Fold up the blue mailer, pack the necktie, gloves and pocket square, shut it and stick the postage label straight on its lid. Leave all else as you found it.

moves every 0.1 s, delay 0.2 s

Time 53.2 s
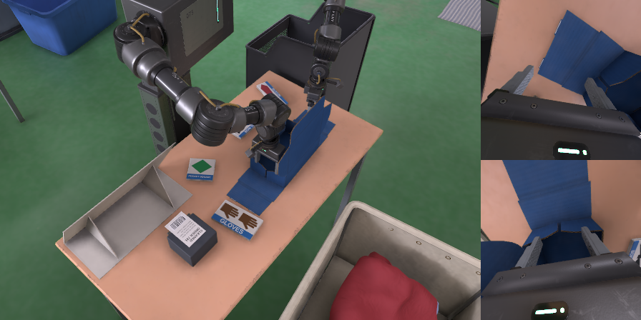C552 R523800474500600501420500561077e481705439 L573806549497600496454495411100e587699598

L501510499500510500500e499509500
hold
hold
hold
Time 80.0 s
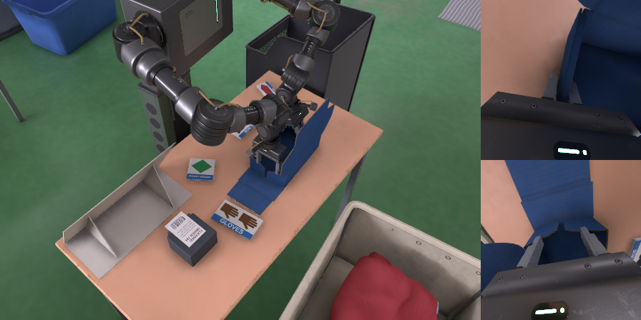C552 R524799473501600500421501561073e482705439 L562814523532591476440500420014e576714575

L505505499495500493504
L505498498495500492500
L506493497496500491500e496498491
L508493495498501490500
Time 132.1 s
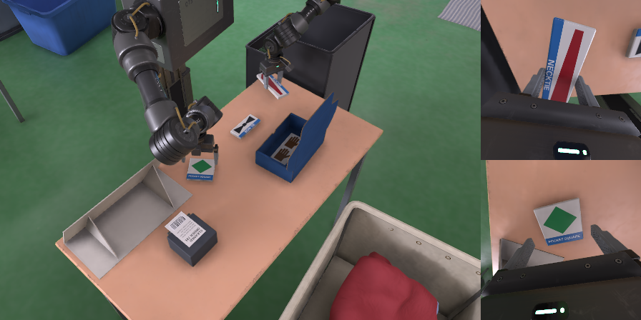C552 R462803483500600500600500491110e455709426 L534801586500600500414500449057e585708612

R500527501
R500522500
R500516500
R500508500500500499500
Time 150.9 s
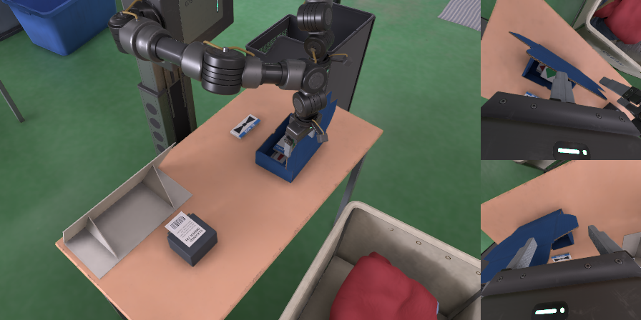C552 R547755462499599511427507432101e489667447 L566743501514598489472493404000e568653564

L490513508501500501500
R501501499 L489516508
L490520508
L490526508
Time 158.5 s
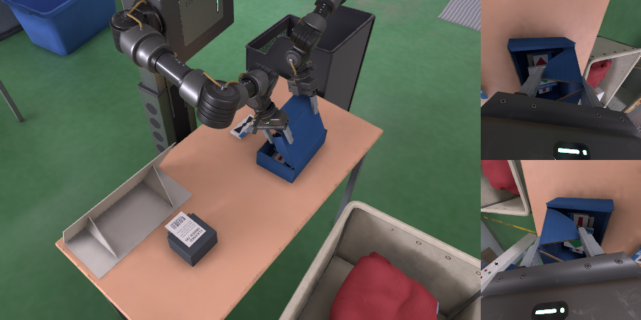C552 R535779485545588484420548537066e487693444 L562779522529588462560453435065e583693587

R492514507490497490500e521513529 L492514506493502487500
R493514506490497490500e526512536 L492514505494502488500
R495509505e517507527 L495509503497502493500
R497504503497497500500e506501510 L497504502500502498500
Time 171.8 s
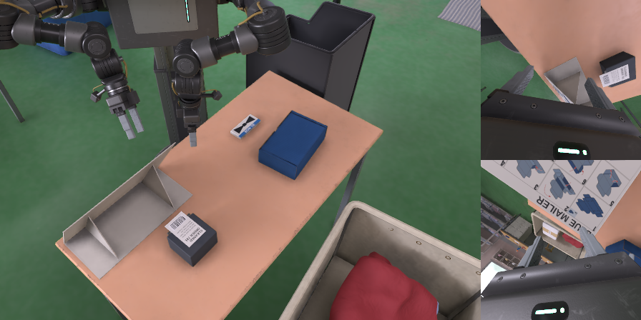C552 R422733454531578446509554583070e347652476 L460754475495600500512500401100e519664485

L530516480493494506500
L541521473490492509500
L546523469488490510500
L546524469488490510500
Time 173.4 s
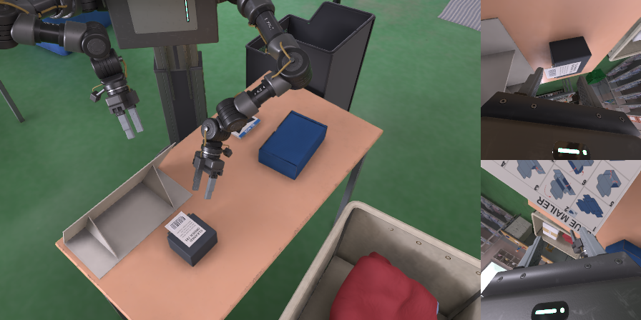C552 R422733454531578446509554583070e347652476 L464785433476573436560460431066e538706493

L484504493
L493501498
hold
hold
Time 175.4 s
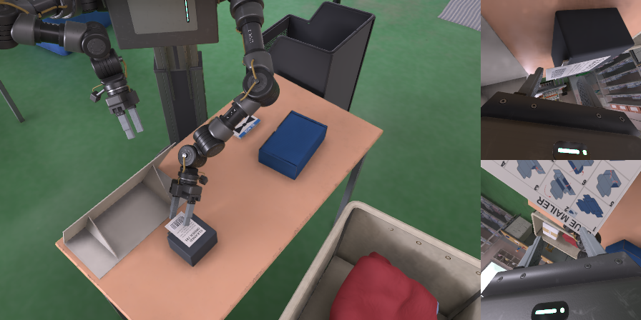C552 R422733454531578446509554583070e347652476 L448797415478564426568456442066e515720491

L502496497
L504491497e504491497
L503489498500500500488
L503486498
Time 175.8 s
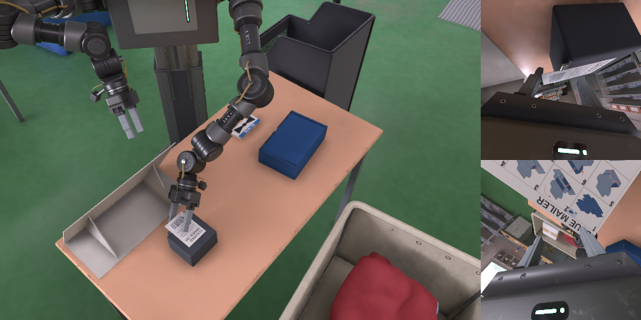C552 R422733454531578446509554583070e347652476 L448798411478564426568456442066e513720490

L502485498500500500468
L501487499
L501490499500500500465
L498494501
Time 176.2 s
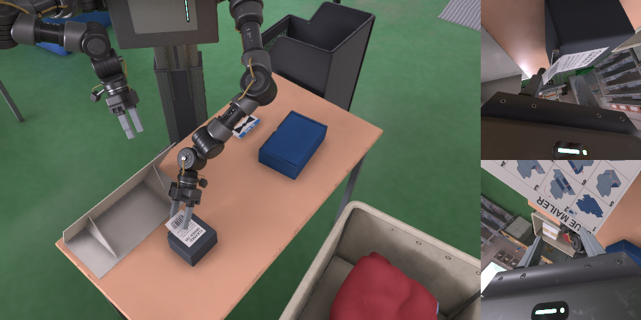C552 R422733454531578446509554583070e347652476 L449793411478564426568456441051e514717490

L496496503500500500478
L495498505
L497499504
L498500503
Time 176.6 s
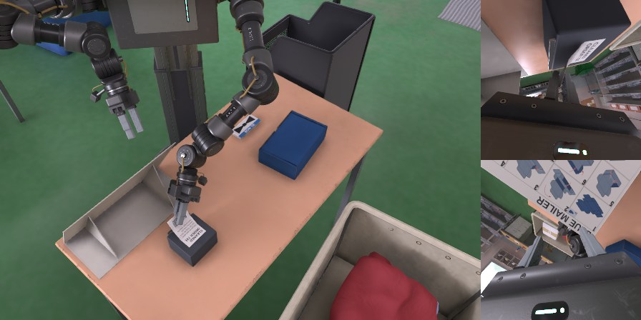C552 R422733454531578446509554583070e347652476 L448790411478564426568456442000e515716489

hold
L499500501
L499499500
L500494499
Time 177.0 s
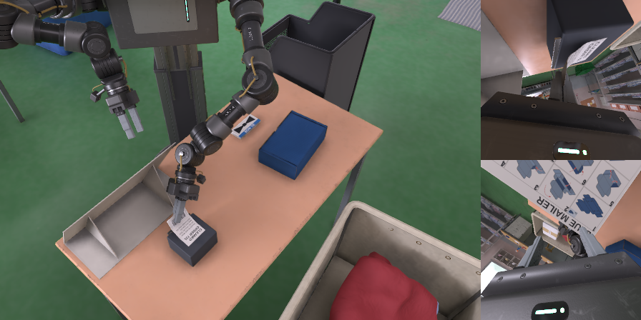C552 R422733454531578446509554583070e347652476 L447790412478564426568456442000e515716489

L502487498
L504479497e507485496
L505472496e509481495
L505465495e510478495
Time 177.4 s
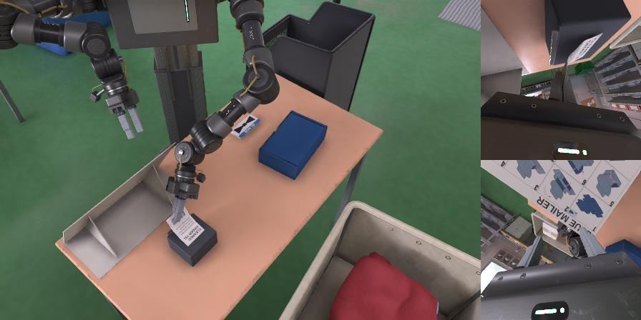C552 R422733454531578446509554583070e347652476 L448787412478564426568456441000e516715489

L505463496e511478496
L503466497e509480497
L502474498e507486498
L501485499e504492499
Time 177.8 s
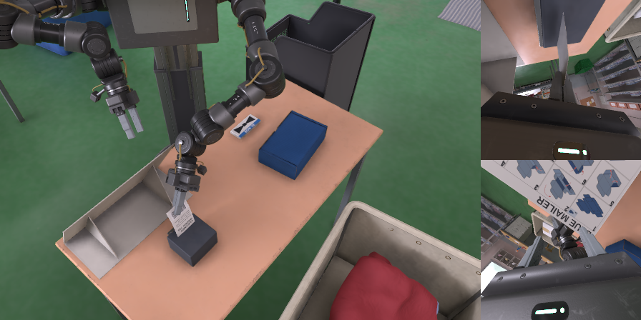C552 R422733454531578446509554583070e347652476 L450772410478564426568456441000e521704487

Le501496499
hold
hold
hold
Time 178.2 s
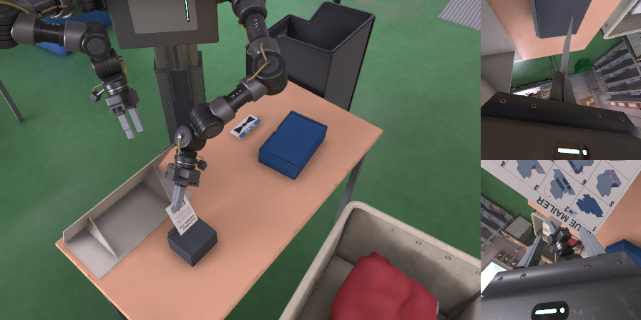C552 R422733454531578446509554583070e347652476 L450768410478564426568456441000e522702486

L500492500
L500484500
L500471500
L500465500
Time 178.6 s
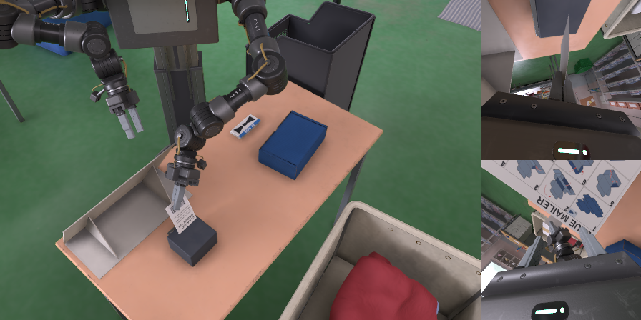C552 R422733454531578446509554583070e347652476 L450766410478564426568456442000e522702486

L500466500e503478497
L500476500
L500488500
hold
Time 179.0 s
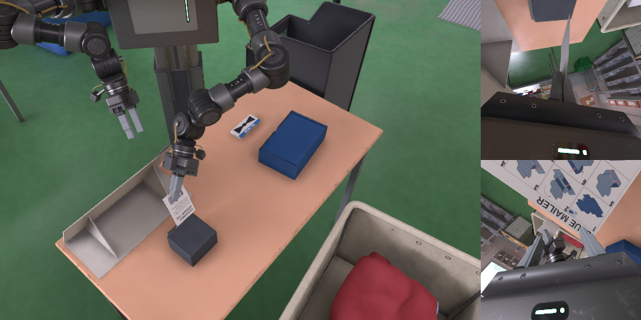C552 R422733454531578446509554583070e347652476 L450753410478564426568456441000e523695485

hold
hold
hold
hold
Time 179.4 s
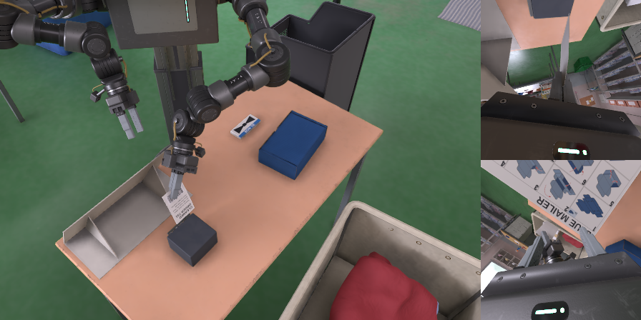C552 R422733454531578446509554583070e347652476 L450752409478564426568456441000e523692485

hold
L501500501
hold
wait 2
B500500503
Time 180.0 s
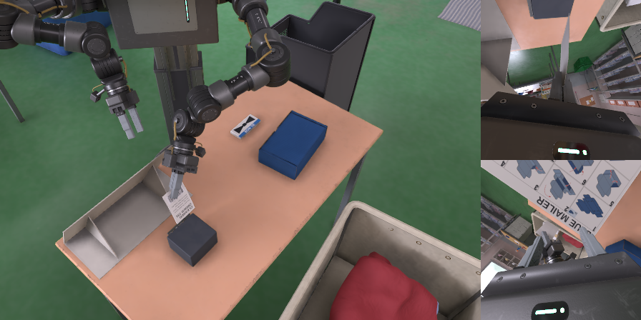C552 R422733454531578446509554583070e347652476 L450752410478564426568456441000e524692485

B500500510
B500500522
R502500500 L502500500 B500500535
B500500547
B500500555
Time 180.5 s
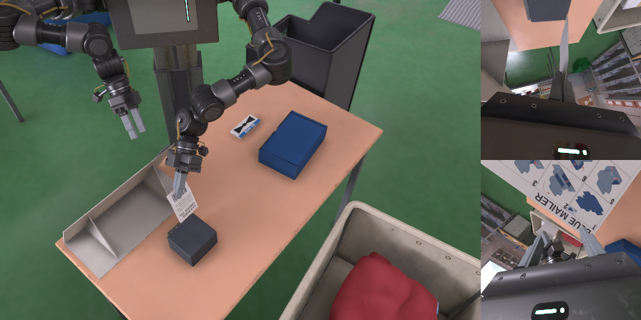C552 R427733454534578447506554584070e353652472 L457752411481564425570456444000e529692490

R502499501 L502500501 B500500563
R501499501 L501499501 B500500570
L501499501 B500500575
B500500579
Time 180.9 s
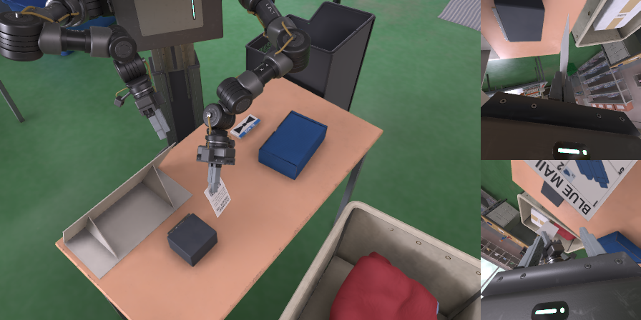C552 R447733454541578453493554584070e369652462 L483752416492564424578456455000e541693504

R501500501 B500500580
B500500581
B500500578
B500500573
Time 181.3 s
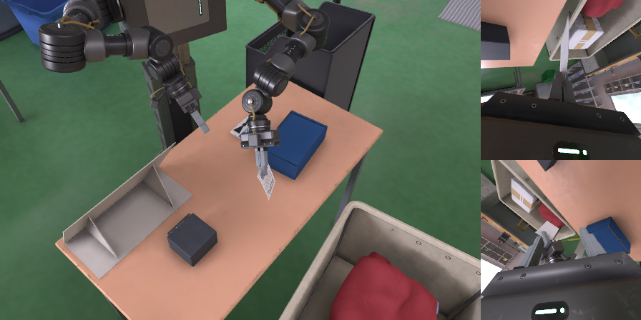C552 R480733462552578465472554579070e407652449 L526752434512564424587456476000e561692538

B500500567
B500500559
B500500550
R499500499 B500500539
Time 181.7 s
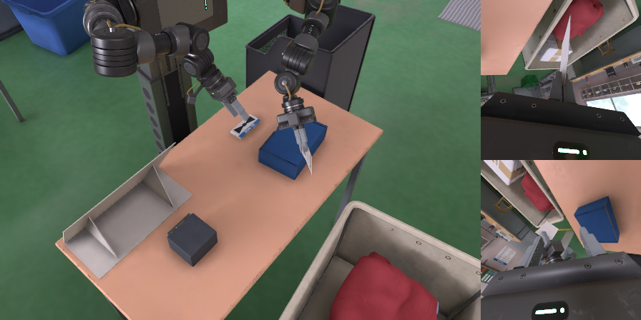C552 R506733475558578476456554572070e436652447 L556752457527564428590456495000e568692564

L498500499 B500500528
R498500499 B500500516
L497500498
R498500498
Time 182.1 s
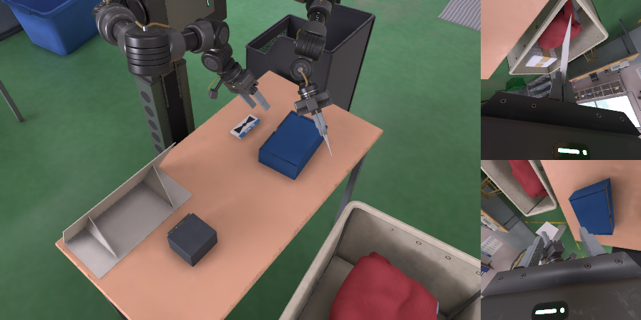C552 R517733483560578482449554566070e448652447 L569752471535564431590456505000e570693576

hold
hold
hold
hold
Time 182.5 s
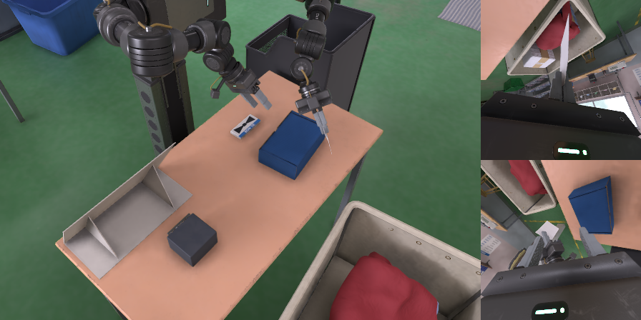C552 R517733483560578483449554566070e448652447 L568752471535564432590456505000e569693576

R496504493499496501460 L496504508500505498500
R490509484499490502460 L490509518500510497500
R482516471498483503460 L483518532499518495500
R476521461498477504460 L476524542499524492500e522512551
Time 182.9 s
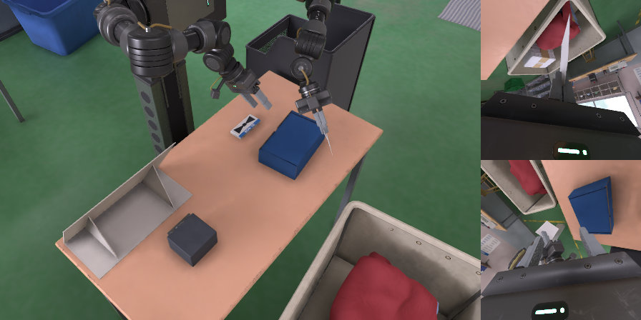C552 R516734481560578484446554564070e442656443 L568753473533563430589455501000e571693580

R474524457497474505460 L473527550498528491500e519515556
R477524460497472505463 L472526551497528492500e516516558
R487526471496472504500 L475525549496526493500e510517551
R501528483495472503500 L479523541496522494500
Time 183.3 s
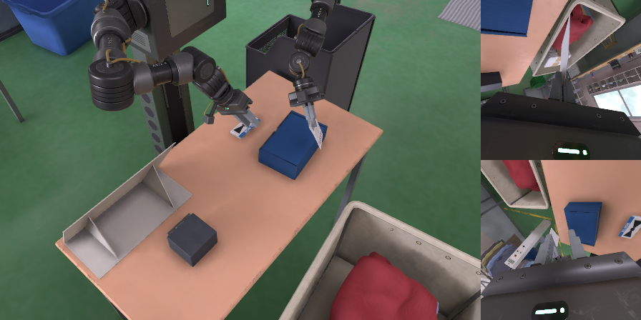C552 R507743466557582501425552541016e415670433 L558762490515560421579445473000e579699601

R517531497494472503500 L488525525498514496500
R529532509494472502500 L496528509
R538534518493472502500e556510510 L500525500500502500500
R542534522493473501500e561510515 L500519500
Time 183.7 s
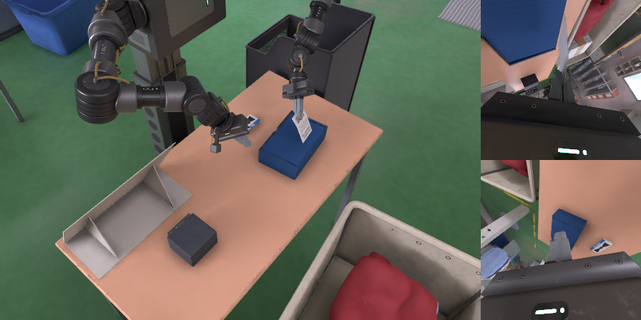C552 R509754461550585516413550506000e420677433 L551772504499556417566438457000e580706612

R544533526493473501500e565511521 L499512502
R543533526493473501500 L496509504
R543533526493473501500 L493508505
R543534524493474501500 L491510506
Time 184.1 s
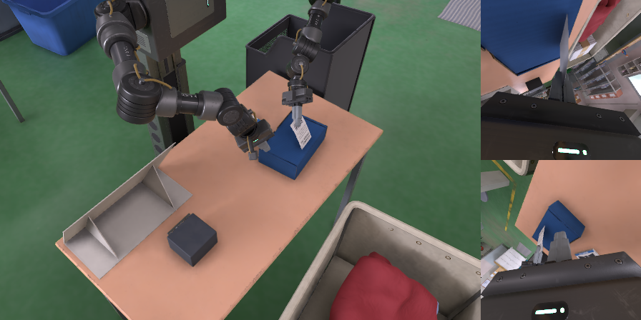C552 R524767468541588525416547472000e440680438 L551779504497556417566439456000e579710612

R543533523494474501500 L490512506
R541532522494475501500 L490516506
R532525518495480500500 L491518506
R523517515496486500500 L493518505e495512499
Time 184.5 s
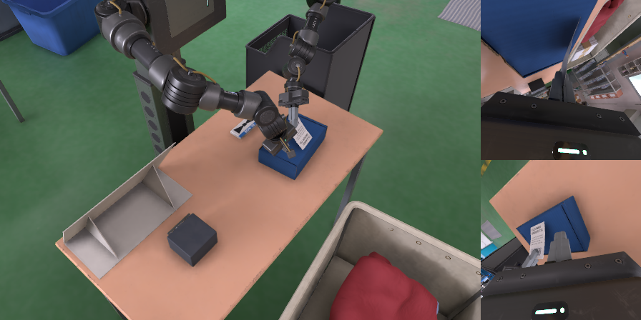C552 R542781478528591531433542439000e466687454 L547783506497556417566439456000e578713613

R518512520 L494515503e496509499
R517511530499498500500 L496513501e496509499
R518512536 L498510501e497507500
R518513536 L500508502e497506499
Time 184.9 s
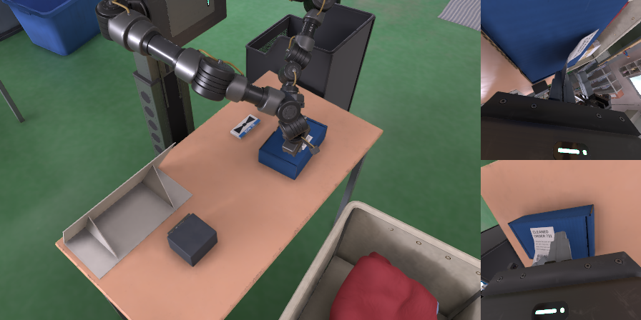C552 R553789486521593532448538423000e481694472 L544790508497556417566439456000e576719613

R514514527 L501504501e499502500
R507513516 L500502500500500500515
R502512505
R500509500
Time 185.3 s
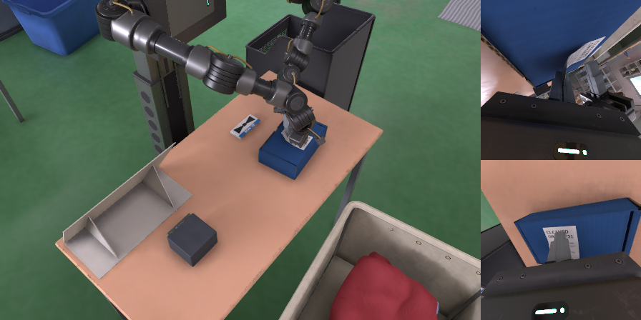C552 R560795501520593531448537423000e488701486 L544794509497556417566439456000e574721613

R500505500
R500504500 L499499500
L497501503501500502500
L493501505502500504500
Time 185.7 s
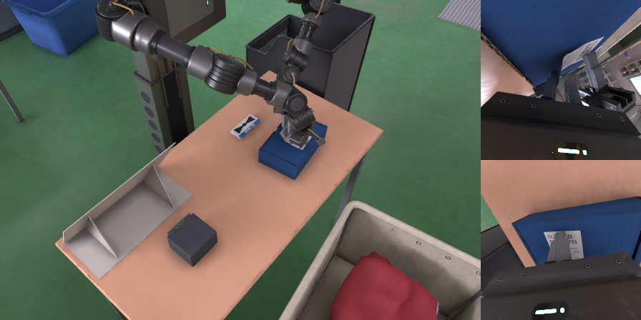C552 R560797501521593531448538423000e488703487 L544793509498556417566439456015e574721613

L488501508504500506500
L485500510505500507500
L484499510506500509500
L486497509506500509500
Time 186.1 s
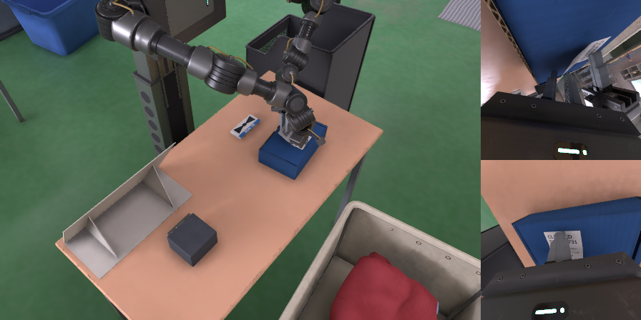C552 R560797501521593531448538423000e488703487 L540794511494559419569444454015e575720614

L488495507506500509500
L491495506505500507500e504489497
L496496503e503491497
hold
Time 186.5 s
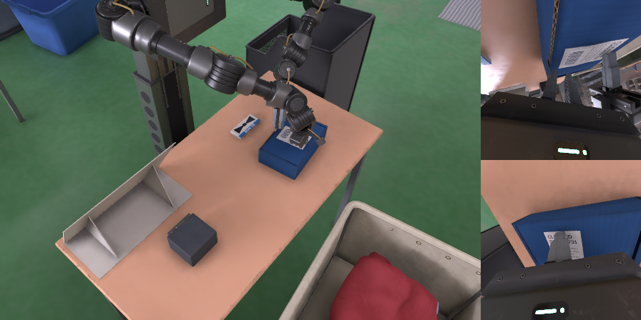C552 R560797501521593531448538423000e488703487 L535792515488564424575456451015e576718614

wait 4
L501501499
L501501499500500501500
hold
hold
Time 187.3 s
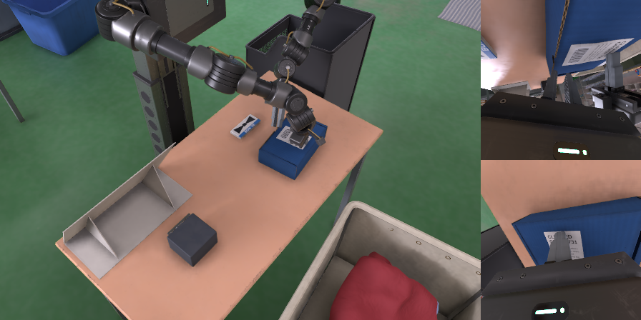C552 R560797501521593531448538423000e488703487 L534791515486565425576459450015e577716613

L507500501504499500540
L514500502508499500540
R500504500500500500500 L522500504512498500540
L527501506515497501540
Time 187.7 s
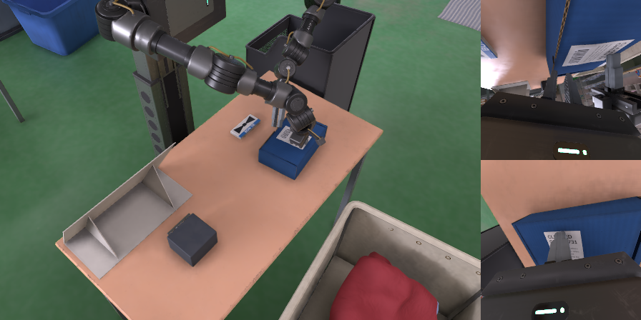C552 R560797501521593531448538423000e488703487 L534792516485566427577461449019e577715613

L530500507517497501540
L531499508518497501528
L531499508519496501500
L530500508519496501500e499473475
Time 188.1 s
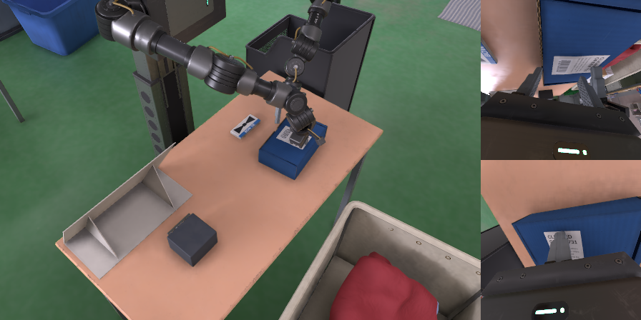C552 R560797501521593531448538423000e488703487 L546791518487581442579473445084e580702606

L527503507518497501500
L523507507517497501500
L514514505515497500500
L506519503512498500500
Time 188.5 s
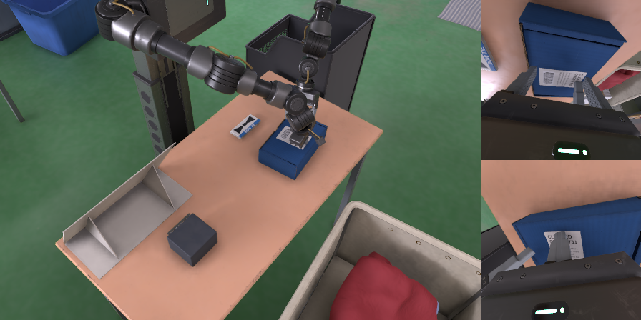C552 R560797501521593531448538423000e488703487 L557792522488593464582489444090e579694597

L501519502
R499504500 L500514501
R495504502 L501508500
R491504506
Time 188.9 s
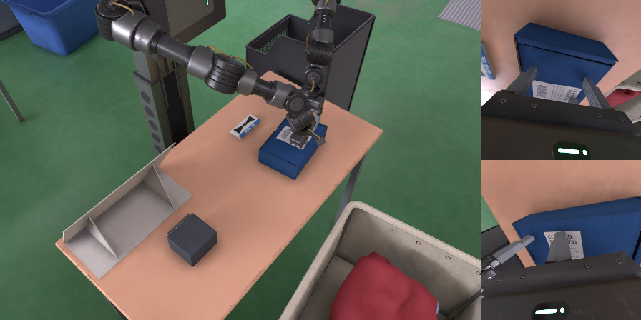C552 R560797501521593531448538423000e488703487 L560798523488597477583497445090e576696590

R484505510
R479505514
R476505516
R475505518
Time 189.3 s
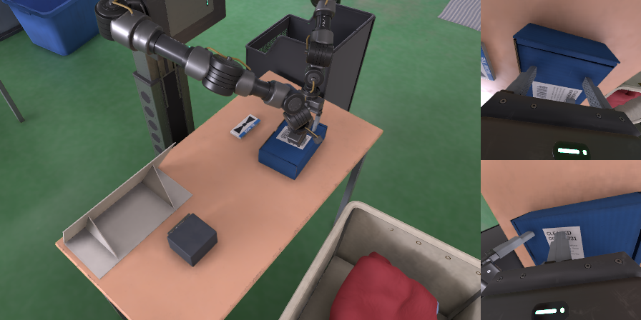C552 R557797503523593530448538423000e485700480 L559798523488597477583497445090e576696590

R475505518
R475505518
R476505516e493499488
R479504514e496498492
